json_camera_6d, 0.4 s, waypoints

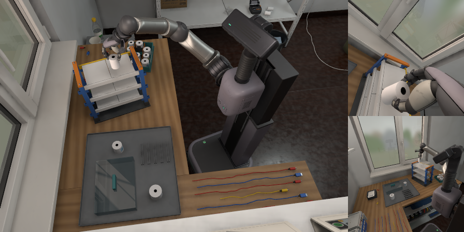R -269 -260 1076, 0 55 84, -96 -22 15, 35, tips 12 15 104, 20 62 105, 5 62 105, -8 36 47. Base. Camera 1207, 0 -54 -84
{"arm": {"position": [-0.269, -0.260, 1.076], "rotation": [-0.267, 0.807, -0.527, -0.964, -0.222, 0.148], "gripper": 0.035, "thumb": [0.012, 0.015, 0.104], "index": [0.020, 0.062, 0.105], "middle": [0.005, 0.062, 0.105], "ring": [-0.008, 0.036, 0.047]}, "base": [0.000, 0.000, 0.000]}

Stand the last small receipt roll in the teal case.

{"arm": {"position": [-0.256, -0.398, 1.163], "rotation": [-0.402, 0.767, -0.500, -0.916, -0.337, 0.220], "gripper": 0.020, "thumb": [0.013, 0.033, 0.100], "index": [0.019, 0.053, 0.103], "middle": [0.005, 0.055, 0.103], "ring": [-0.008, 0.036, 0.047]}, "base": [0.000, 0.000, 0.000]}
